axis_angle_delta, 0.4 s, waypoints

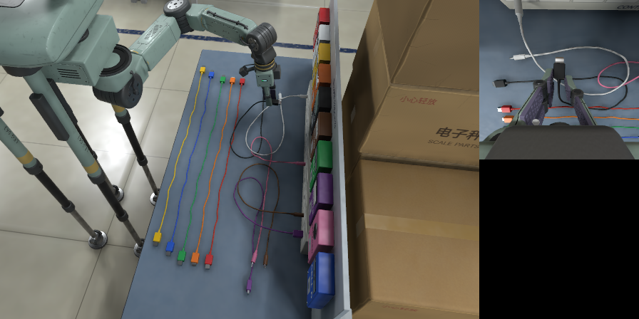R 677 154 91, 16 0 -99, 1 -100 0, 19. Base. Camera 693 -717 975, -8 56 -82, 99 14 0

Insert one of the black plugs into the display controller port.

position: 7.8 0.9 -2.3; rotation: 0.14 -0.99 0.00 0.5; gripper: 0.0
base: 0.0 0.0 0.0
